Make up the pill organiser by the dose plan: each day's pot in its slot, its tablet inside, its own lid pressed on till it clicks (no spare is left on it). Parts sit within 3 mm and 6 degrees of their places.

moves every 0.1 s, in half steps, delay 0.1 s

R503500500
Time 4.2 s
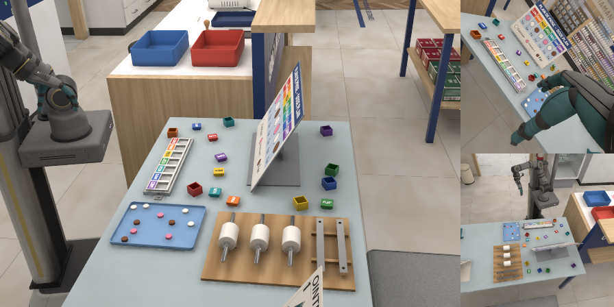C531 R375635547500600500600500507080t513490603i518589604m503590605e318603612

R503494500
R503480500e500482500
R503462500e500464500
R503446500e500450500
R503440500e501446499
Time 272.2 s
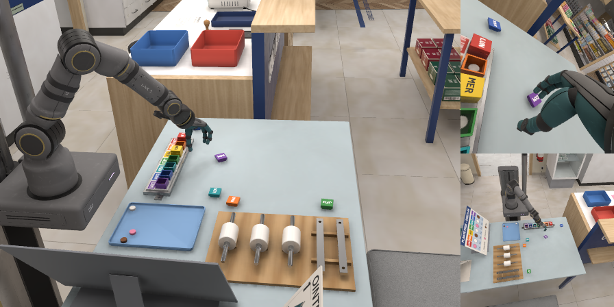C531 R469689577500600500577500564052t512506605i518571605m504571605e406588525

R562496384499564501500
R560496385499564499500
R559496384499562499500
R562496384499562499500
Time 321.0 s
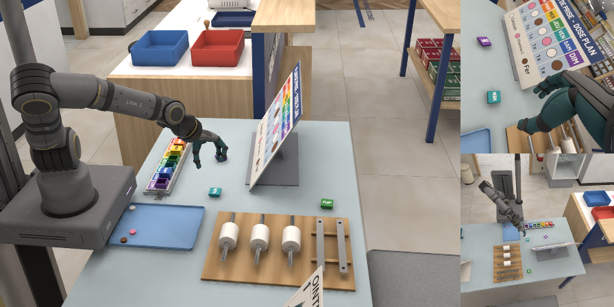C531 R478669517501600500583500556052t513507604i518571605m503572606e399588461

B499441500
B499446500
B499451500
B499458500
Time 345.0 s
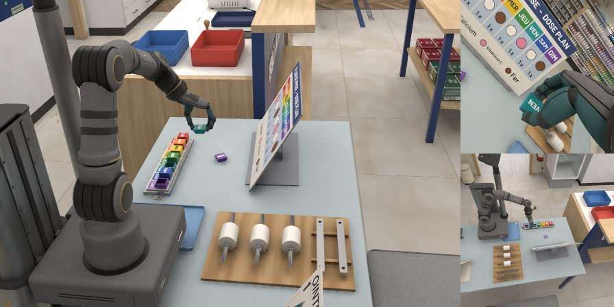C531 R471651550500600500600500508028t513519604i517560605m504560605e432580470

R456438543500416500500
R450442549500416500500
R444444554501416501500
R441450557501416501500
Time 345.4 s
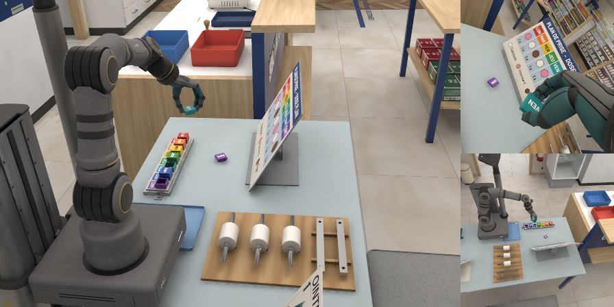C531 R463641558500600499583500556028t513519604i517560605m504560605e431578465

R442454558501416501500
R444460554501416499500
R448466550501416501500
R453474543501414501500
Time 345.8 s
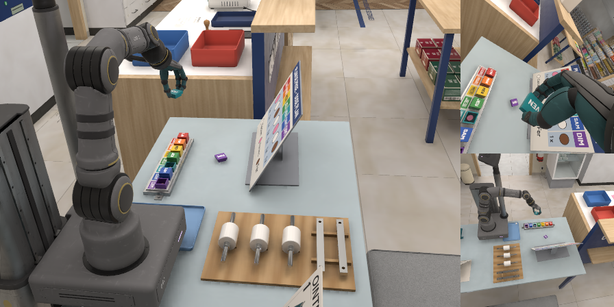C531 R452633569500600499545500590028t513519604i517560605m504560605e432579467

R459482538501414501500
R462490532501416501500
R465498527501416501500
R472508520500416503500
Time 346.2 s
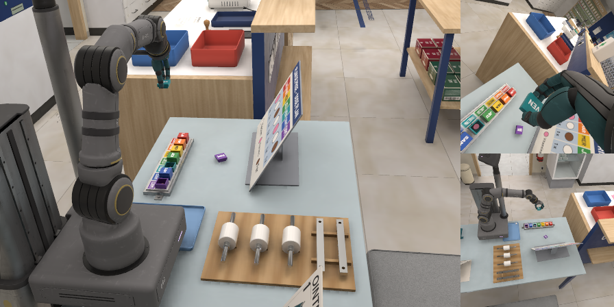C531 R444630576501600500494501600028t513519604i517560605m504560605e437581474

R478520512500414503500e535526550
R489534500500414503500e538530547
R495546488501414501500t501528490i500481494m499489497
R504558480501416501500
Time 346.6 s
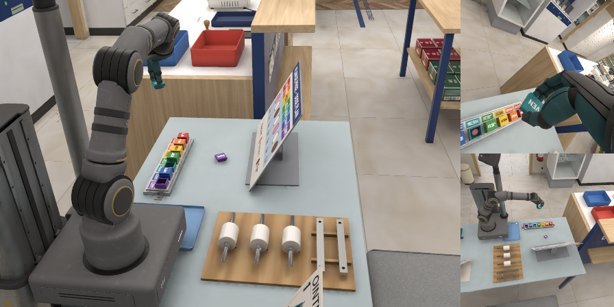C531 R440634578500600499445501584028t513519604i517560605m504560605e443586482

R508566476501416501500
R510572475500416500500
R509576478500418500500
R508586479500428500500
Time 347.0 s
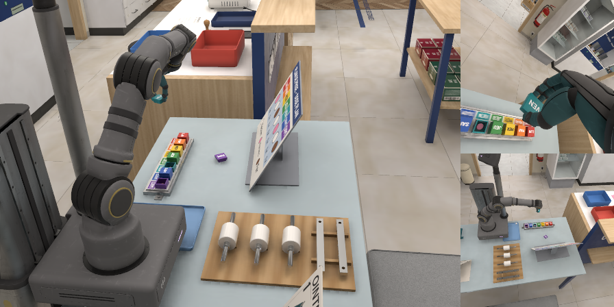C531 R441646574501600500411500546028t511519604i517560605m502560606e451594490

R508596482499442501500
R508610482499464501500
R506622483500482500500
R505632487
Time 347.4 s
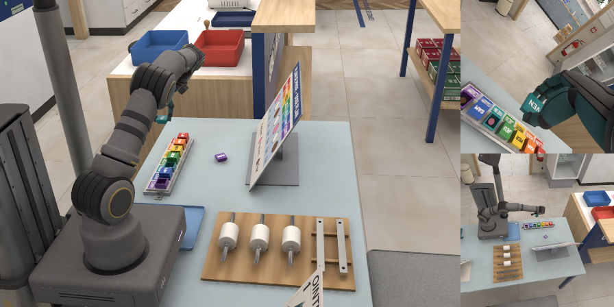C531 R443664572500600500401500515028t511519604i517560605m502560606e456603496

R503632492
R503622494
R502604496
R502566496
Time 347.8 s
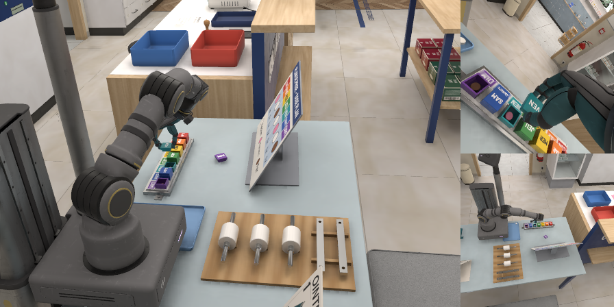C531 R443687571500600500401500513028t511519604i517560605m502560606e459610499

hold
R500506497
hold
hold
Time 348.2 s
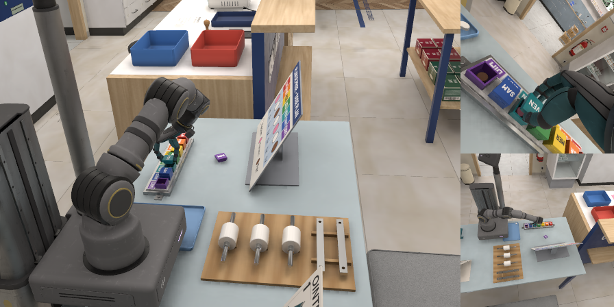C531 R443693570500600500401500513028t511519604i517560605m502560606e460612500

R500500497
R500506497500502500500
R501510499500504500500
R501512499e496502504
R501512499
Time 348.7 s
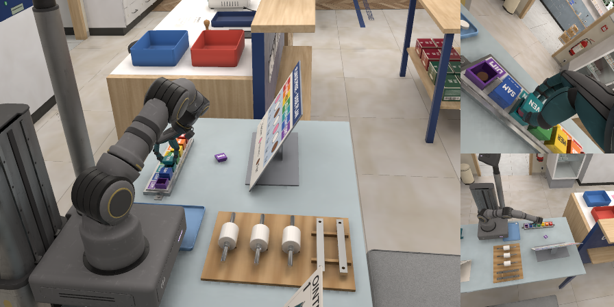C531 R443694570500600500401500515028t511519604i517560605m502560606e460612500

R500512497
R500512497t504528490m501489496
R500512497
R501512499
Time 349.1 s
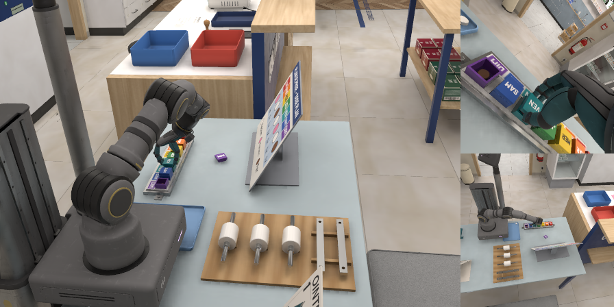C531 R443697570500600500401500515028t512519604i517560605m502560606e459613501

R501512499
R501514499
R501518499
R501522499
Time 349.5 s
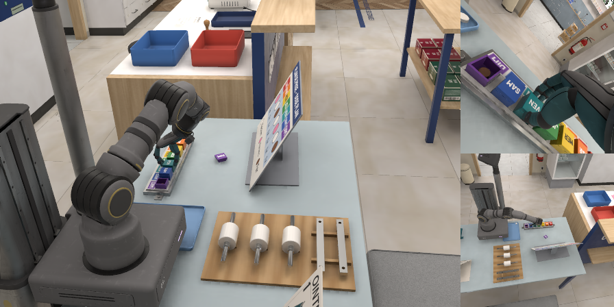C531 R443698571500600500401500515028t513519604i517559605m503560605e460614502

R502524496
R501498499500500500500
hold
hold
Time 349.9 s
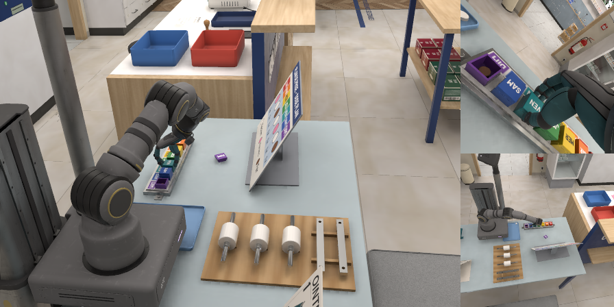C531 R443698571500600500401500515028t513519604i517559605m503559605e460614501

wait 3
R502502496t502521494i500487497m501493498
Rt500506499i500496499m500498499
Rt500499500i500501500m500501500
Rt500499500i500501500m500501500
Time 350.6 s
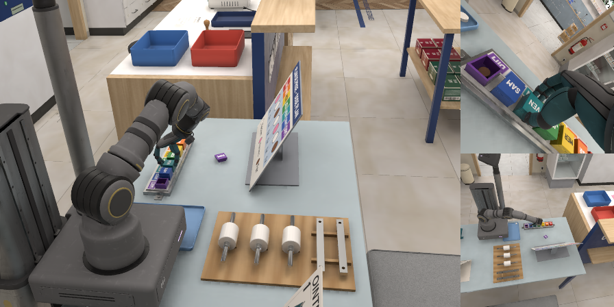C531 R443698571500600500401500515030t512517604i518560605m503560605e460614501

Rt500499500i500502500m500502500
Rt500498500i500502500m500502500
Rt500493500i500506500m500506500
Rt500494500i500506500
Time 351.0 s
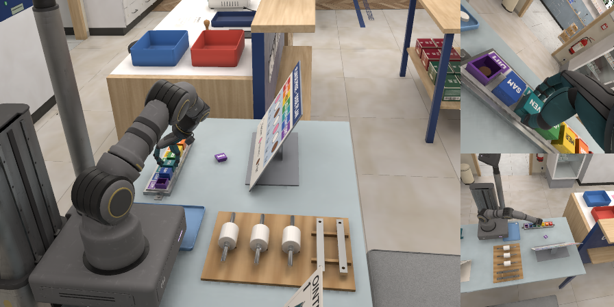C531 R443698570500600500401500515036t512514604i518563605m503563605e460614501

Rt500497500i500504500m500503500
Ri500501500
R501490499t500498500i500503500m501503500
R507466502t500495500i500505500m501506500
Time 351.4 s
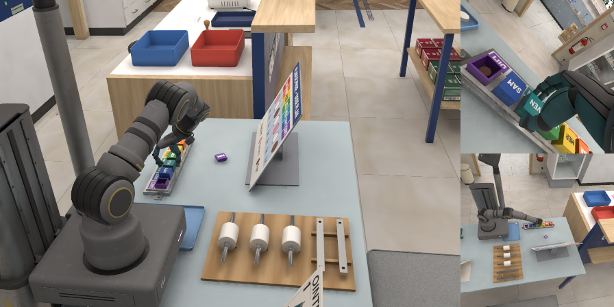C531 R443698570500600500401500515043t512511604i518567605m503567605e460613501

R518444505500506500500
R538446514500524500500
R557462524500546500500
R578480534500562500500
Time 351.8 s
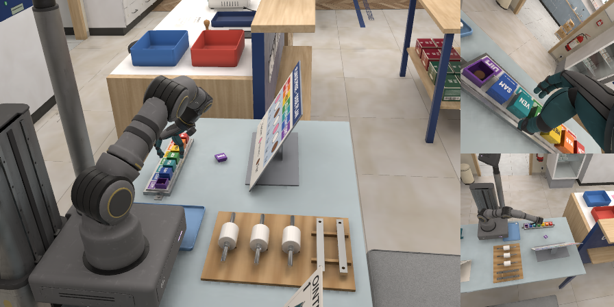C531 R447690572500600500403500523052t512507604i518572605m504572605e460611499

R592488541500572500500
R599494545500574500500
R601496545500576500500
R603496547500574500500
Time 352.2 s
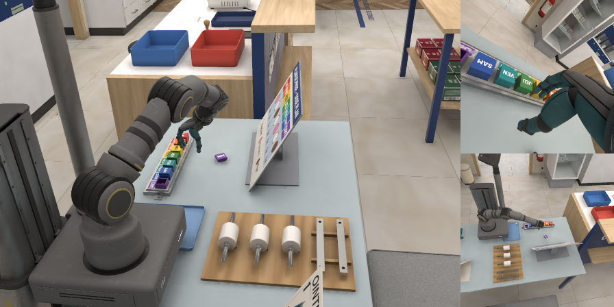C531 R465688581500600499425501566053t512506604i518572605m504572605e463611497

R599494545500572500500
R589496541501566499500
R574496533501556499500
R546498520501536499500
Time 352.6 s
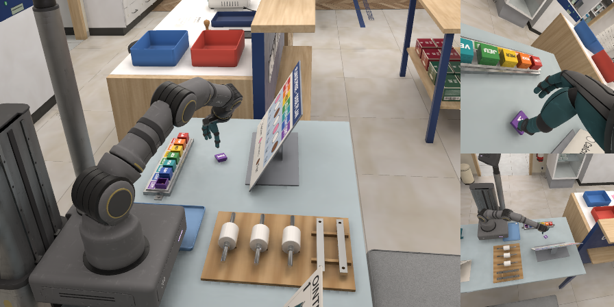C531 R481688588500600499458501591053t512506604i518572605m504572605e464614499

R522498509
R507498502
hold
hold
R499524499503500500500
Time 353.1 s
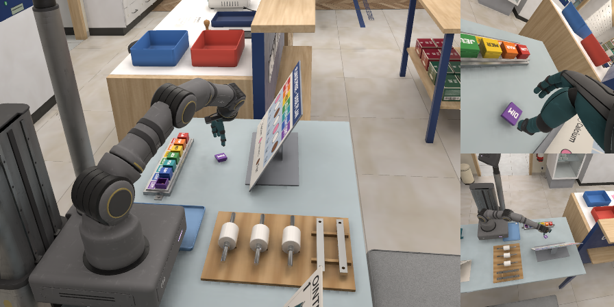C531 R484688589500600499465501593053t512506604i518572605m504572605e464615499

R497550500t501503500i500498500m500497500
R499570499t501508500i500495500m500498500
R500570500t500503500i500498500
R500562500t500509499i500494500m500497500
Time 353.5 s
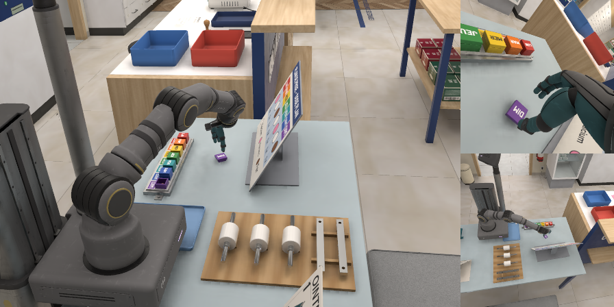C531 R484696590500600500465500593046t513510605i518569605m504570605e465620501

R501548499t500498500i500501500m500499500
R500530497
hold
hold
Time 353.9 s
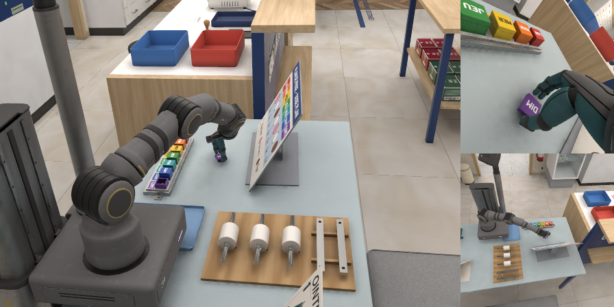C531 R484704590500600500465500593044t513512604i518568605m504569605e466624502

Rt500503500i500497500m500498500
Rt500509500i500491500m500492500
Rt500512500i500488500m500488500
Rt500511500i500489500m500488500
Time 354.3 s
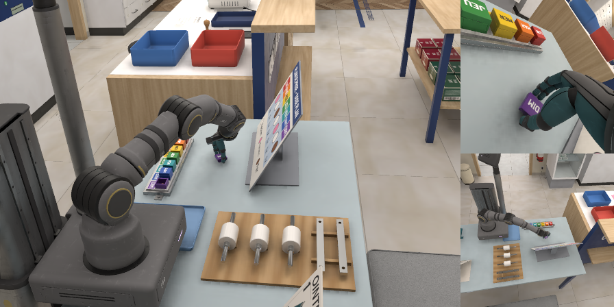C531 R484705590500600500465500594033t513516605i518562605m504563605e466624502

Rt500506499i500497500m500499500
Rt501516496i500492498m500498499
Rt502527490i499485495m500495497
Rt503527490i499483494m500492497
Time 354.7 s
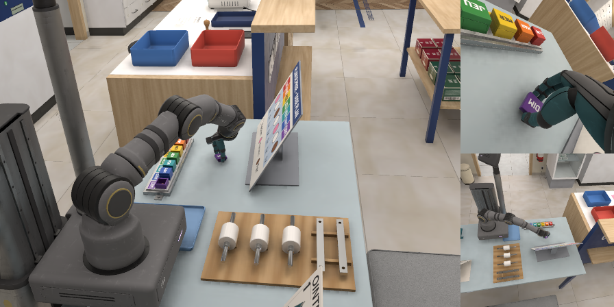C531 R484705590500600500465500594029t513520604i518561605m504562605e466624502

Rt503528490i499479494m500488497
Rm500488497
Ri500479494
hold
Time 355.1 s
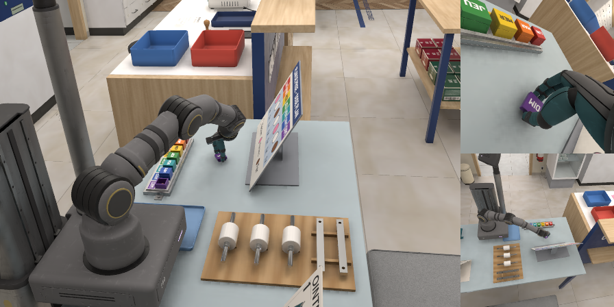C531 R484705590500600500465500594028t513520604i517560605m503560605e466624502

hold
R500468497
R499438496500498500500e486462494
R489416485500492500500
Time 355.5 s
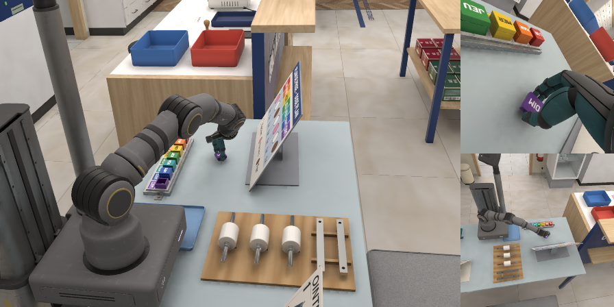C531 R484700590500600501464499593028t513519604i518560605m503560605e466621501

R474418472500484500500
R453440451500468500500
R432468432500452500500
R420488419500440500500
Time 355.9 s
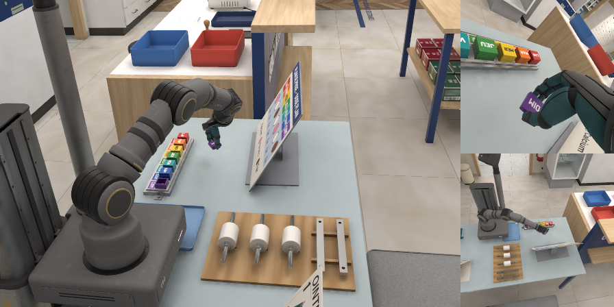C531 R476689583500600501449499586028t513519604i518560605m503560605e464610496

R414496413499438501500
R413498411499438501500
R412500413499438501500
R412500413499436501500
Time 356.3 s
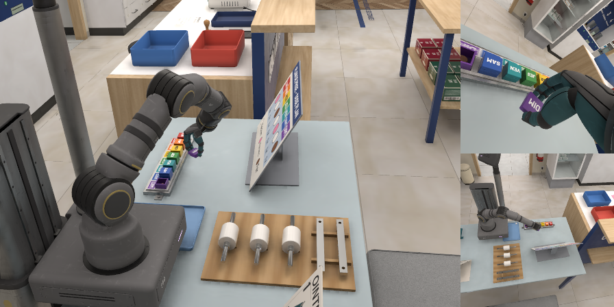C531 R461689568500600501421500562028t513519604i518560605m503560605e464602489

R413500414499436501500
R421500420499434501500e483478491
R429504429499434501500
R440514441499450501500
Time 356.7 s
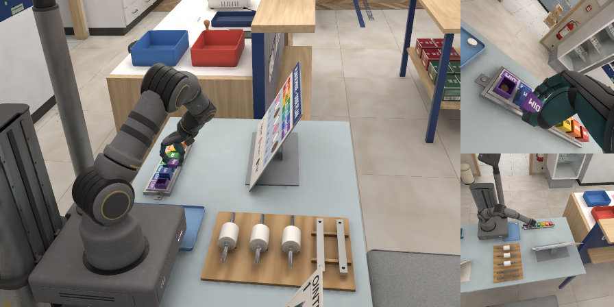C531 R447689554500600501404500527028t513519604i518560605m503560605e461598486

R451524450499472501500
R469522466
hold
hold
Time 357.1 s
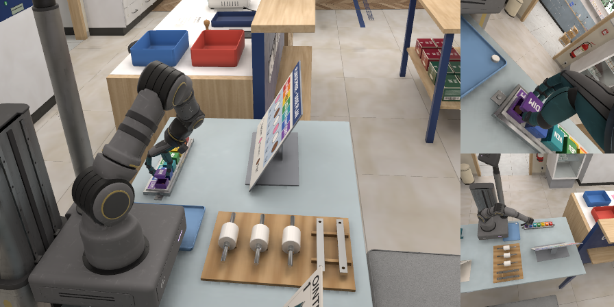C531 R440693548500600500401500515028t513519604i518560605m503560605e461597486

hold
hold
R500504497
R500508497
R500512497500502500500
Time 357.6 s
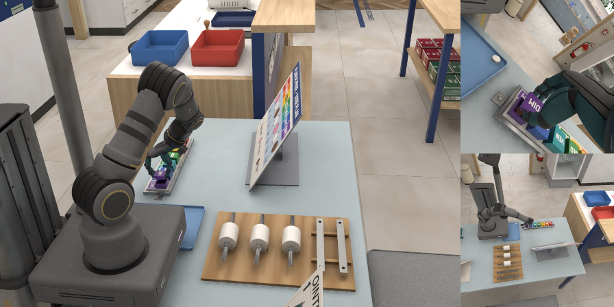C531 R440694548500600500401500515028t513519604i518560605m503560605e461597486

R500512497
R500512497
R501512499
R501512499
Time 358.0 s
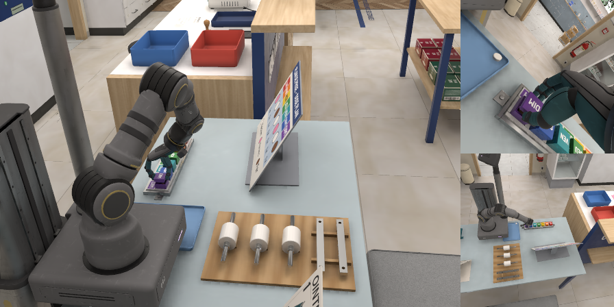C531 R439696548500600500401500516028t513519604i518560605m503560605e462598487

R501512499
R500514497
R500514497
R500514497
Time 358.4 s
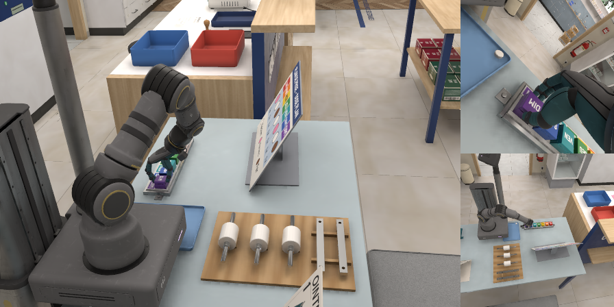C531 R440698548500600500401500516028t513519604i518560605m503560605e462600488

R501516499
R501520499
R503524497
R501498499
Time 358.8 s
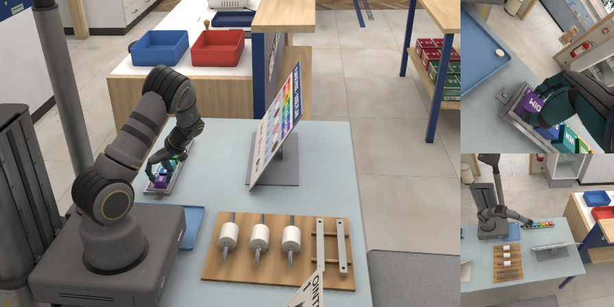C531 R439699548499600500401499516027t513519604i518559605m504560605e463600488

hold
hold
hold
hold
hold
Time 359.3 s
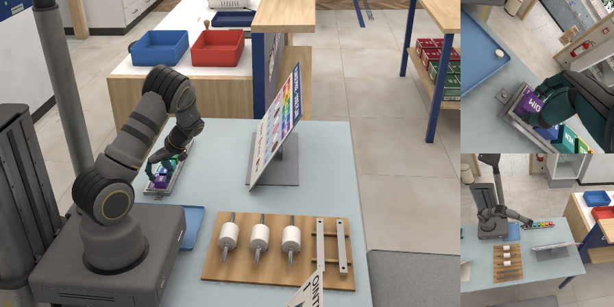C531 R439698548500600500401500516028t513519604i518559605m504560605e463600488

R501498499
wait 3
Rt502524493i499485496m500492498
Rt501509498i500494499m500497499
R500500497t500499500i500501500m500501500
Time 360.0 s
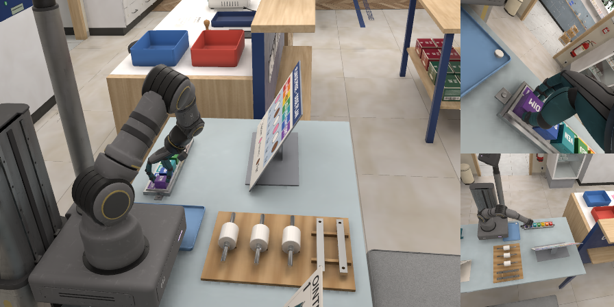C531 R440698548500600500401500516028t513519604i517560605m503560605e463600488

Rt500499500
Rt500499500i500502500m500502500
Rt500499500i500502500m500502500
Rt500495500i500505500m500505500
Rt500493500i500506500m500505500
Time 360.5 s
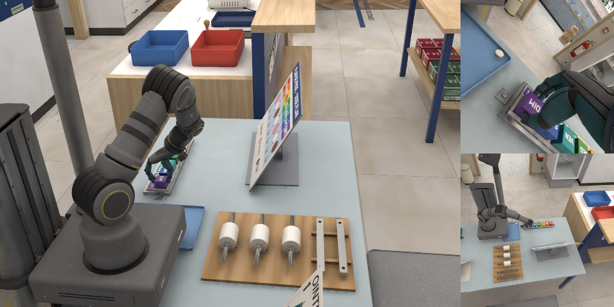C531 R439698548500600500401500516035t512515605i518563605m503563605e463600488

Rt500496500i500503500m500503500
Rt500499500
R501496499
R501476499
R503452497t500498500i500502500m500502500
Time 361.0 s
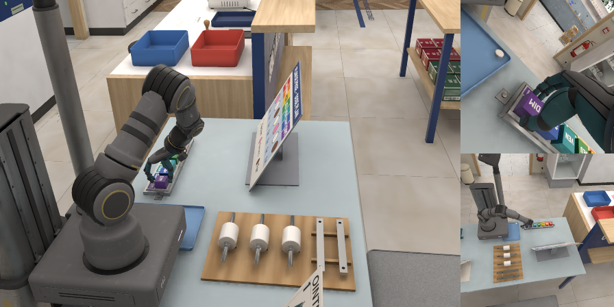C531 R439698548500600500401500516042t512512605i518566605m503567605e463600488

R502428496t500493500i500508500m500508500
R502414496t500487500i500513500m500513500
R500412497t500488500i500512500m500512500
R501422499
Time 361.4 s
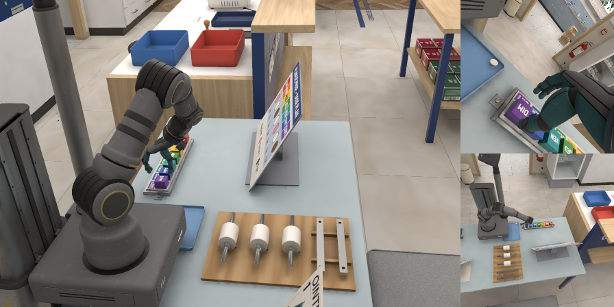C531 R440685548500600500401500516059t512504605i518576606m503576605e458592482

R500448500
R501474499
hold
hold
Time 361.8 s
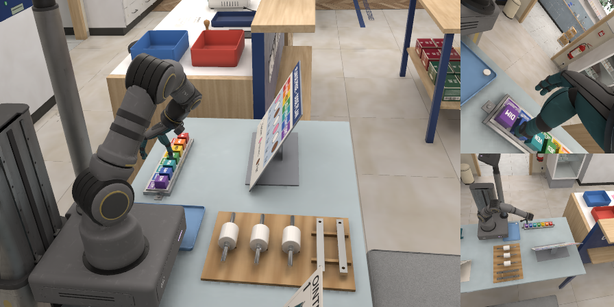C531 R440677548500600500401500516070t512498605i518580606m503580605e456590480

hold
hold
hold
hold
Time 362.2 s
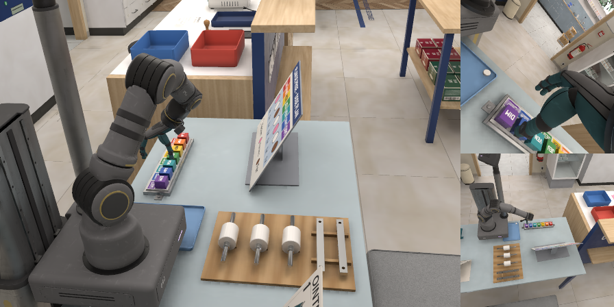C531 R440677548500600500401500516070t512498605i518580606m503580605e456590480

hold
hold
hold
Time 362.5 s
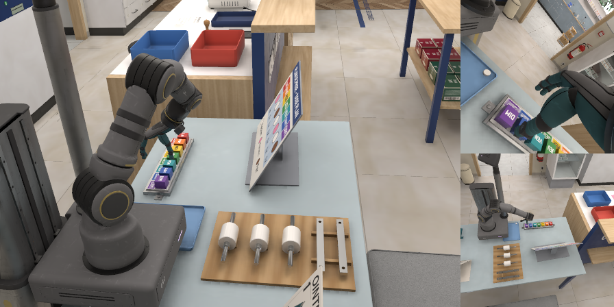C531 R440677548500600500401500516070t512498605i518580606m503580605e456590480

hold
R500498497
done
